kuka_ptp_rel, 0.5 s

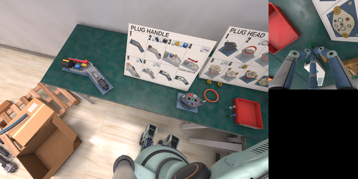R joints 36 52 47 6 73 13, 528 -389 92, 0 0 -100, 64 -77 0, 1, tips 0 -8 146, 8 5 147, -7 3 146. Torso joints 189. Base. Camera 28 235 642, 32 16 -93, 45 -90 0

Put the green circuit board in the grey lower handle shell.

PTP_REL {A1 -2.79, A2 -10.12, A3 16.46, A4 0.08, A5 -6.28, A6 2.02}
GRIP(0.0)
